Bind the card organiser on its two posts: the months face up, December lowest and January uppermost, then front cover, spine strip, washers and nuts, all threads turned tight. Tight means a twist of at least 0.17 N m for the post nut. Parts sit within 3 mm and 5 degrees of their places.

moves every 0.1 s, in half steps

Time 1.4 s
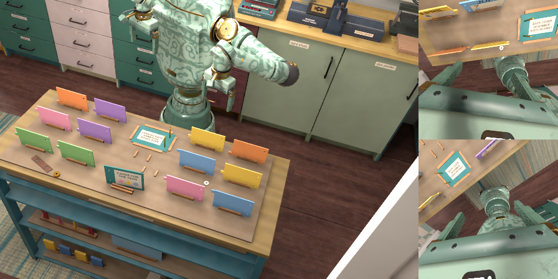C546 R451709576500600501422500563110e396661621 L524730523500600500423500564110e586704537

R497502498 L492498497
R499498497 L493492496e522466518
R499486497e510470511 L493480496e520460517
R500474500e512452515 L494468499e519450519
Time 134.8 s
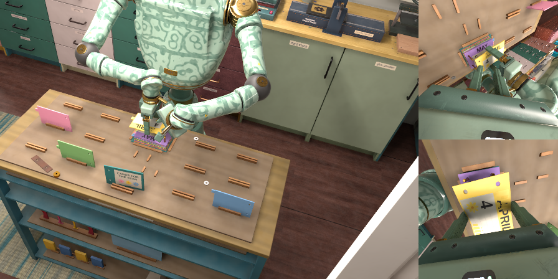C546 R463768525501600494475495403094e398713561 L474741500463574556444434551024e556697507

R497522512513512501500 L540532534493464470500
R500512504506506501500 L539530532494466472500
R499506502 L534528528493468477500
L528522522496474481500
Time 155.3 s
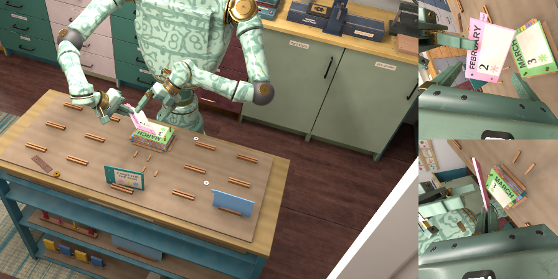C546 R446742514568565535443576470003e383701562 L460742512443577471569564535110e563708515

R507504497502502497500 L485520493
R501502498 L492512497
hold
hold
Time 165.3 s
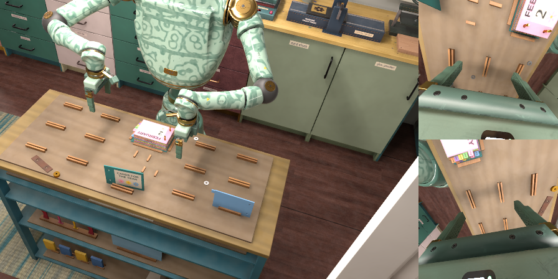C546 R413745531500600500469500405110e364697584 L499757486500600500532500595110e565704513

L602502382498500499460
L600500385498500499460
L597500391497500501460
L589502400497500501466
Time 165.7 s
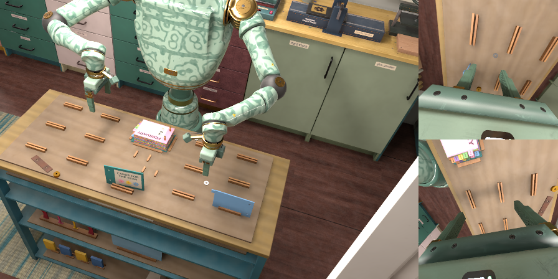C546 R413745531500600500469500405110e364697584 L518757464500600500532500595052e572700514

L579502408
L565502423
L551500437
L535502456
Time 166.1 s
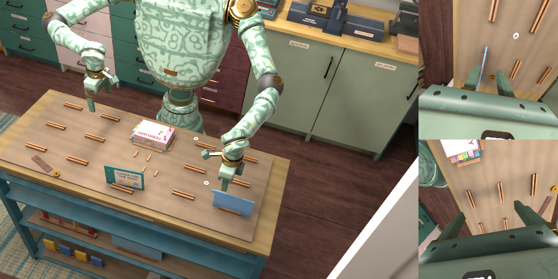C546 R413745531500600500469500405110e364697584 L534757445500600500532500595036e568697511

L524502470
L511502486
hold
hold
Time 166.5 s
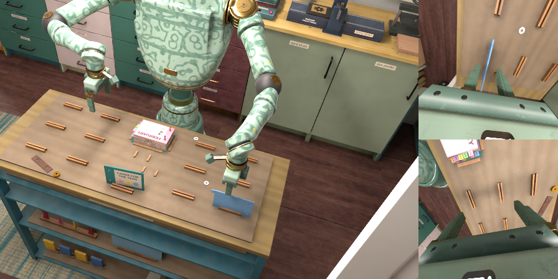C546 R413745531500600500469500405110e364697584 L537757443500600500532500595036e566696509

hold
hold
L498514499
L496528500
L496540500
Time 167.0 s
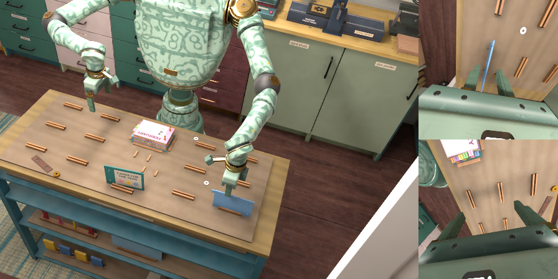C546 R413745531500600500469500405110e364697584 L536759443500600500532500595036e565697509

L496544500
L498536499
L498526499500500500464
hold
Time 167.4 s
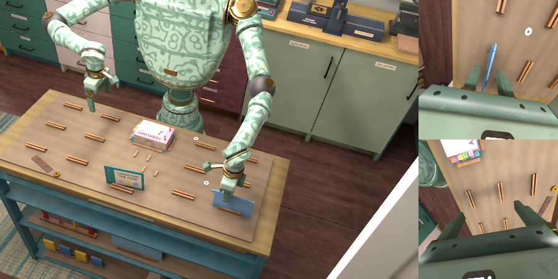C546 R413745531500600500469500405110e364697584 L536766442500600500532500595036e561699509

L500504500
hold
hold
hold
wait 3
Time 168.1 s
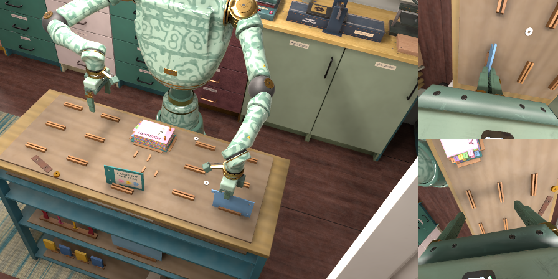C546 R413745531500600500469500405110e364697584 L536767442500600500532500595003e561699509

L500490500
L500474500
L500448500
L499424502502498501500
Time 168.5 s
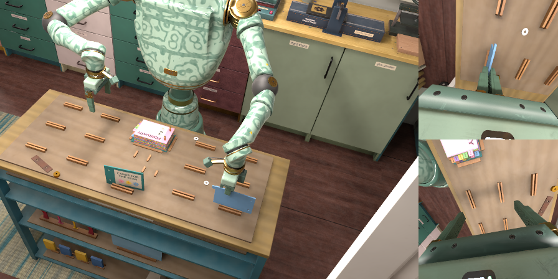C546 R413745531500600500469500405110e364697584 L535759442500600500532500595003e563698509

L492410509504498500500
R503502499497500501500 L482412517507496500500
R518500494489500503500 L464428532513490501500
R535496489480500506500 L443452547521482504500
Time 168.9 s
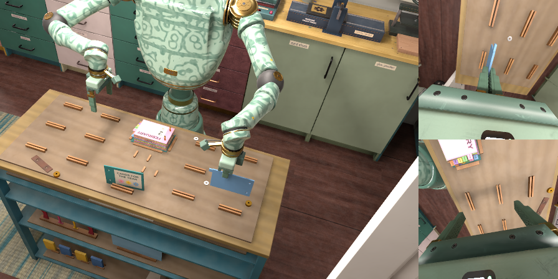C546 R415745530499600496470496405110e365697583 L531742446500600504527496596003e567691508

R561494482468496510500 L422480565528476504500
R584490472457490513500 L405498580536472503500
R603486467450478511500 L389508591541468502500
R613482467447464509500 L380510597545466504500
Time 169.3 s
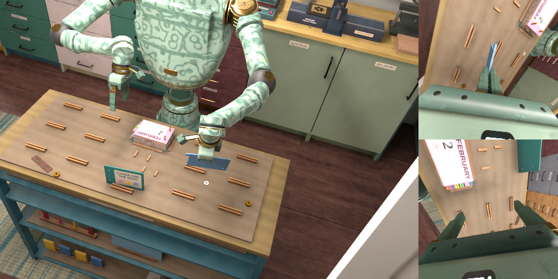C546 R435742524493592461483461410110e373703576 L508740465493595532504469595003e559690505

R617482467449450506500 L372510604546464505500
R614484472457440501500 L373508602546464505500
R599488481471438498500 L376506600545464504500
R575494486483440497500 L385506591540466504500
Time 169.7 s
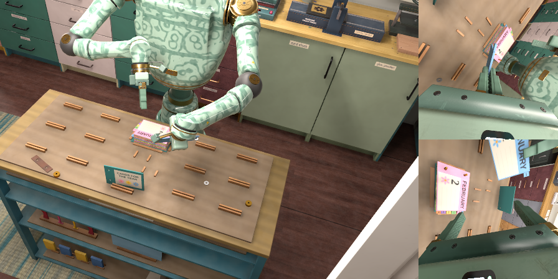C546 R456739519512579439515438423110e382710571 L485742484481582554485443581003e548693505

R551506487492450497500 L396506579536470503500
R530518486498464499500 L411504567531474503500
R515526483501480498500 L433504550524480503500
R510528480 L454504535517486503500
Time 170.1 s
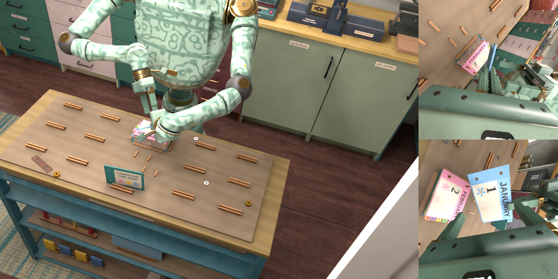C546 R464741515529576443535436432110e381708571 L466742499468568567472426562003e541699507

R507522485 L477502518509492501500
R504514493 L490502508
hold
hold
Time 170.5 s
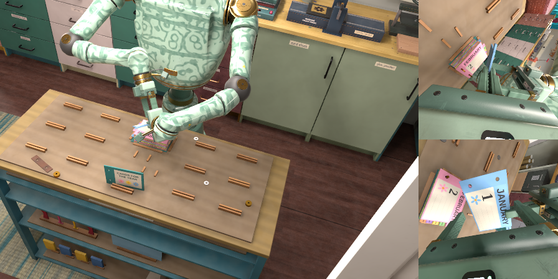C546 R465744513530576443535436432110e382710570 L463742502466565568470424558003e540700508

R500502500
hold
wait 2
R505508496
R510512492500498500500
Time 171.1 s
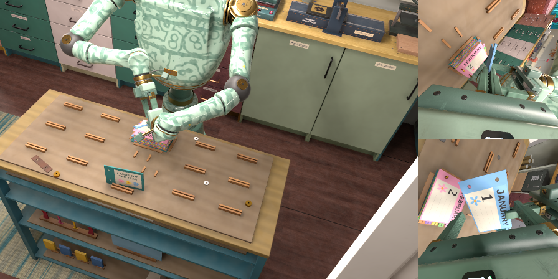C546 R466745512530576443535436432110e382710570 L463742502466565568470424558003e540700508

R513518487
R514518485501498498500
R511516490
R505510496
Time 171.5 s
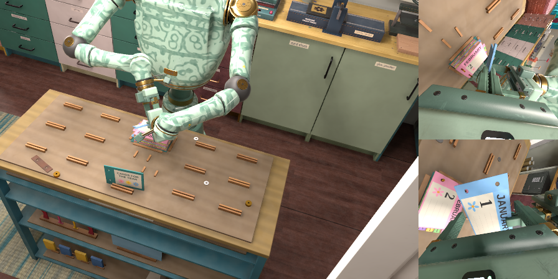C546 R468748510531577444535436432110e385711569 L463742501466565568470424558003e540700508

R501506498
hold
hold
R500502500500500500484
hold
